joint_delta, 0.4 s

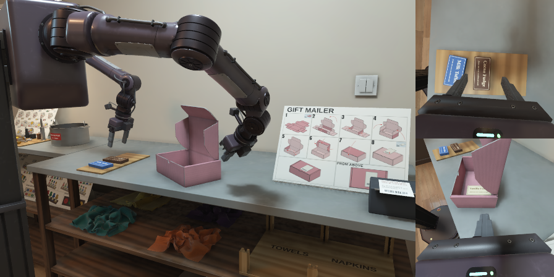R joints 80 59 -108 79 -38 42 30, 528 -235 111, 5 74 -67, 100 -2 6, 0. L joints 102 52 -130 110 -78 -7 80, 376 342 98, -13 31 -94, 92 39 0, 77. Torso joints 846. Base. Camera -149 -1012 378, 60 78 -19, 79 -62 -2

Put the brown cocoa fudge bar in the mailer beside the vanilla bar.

R499499500499501500500500 L496513502491497508519500 B500500500
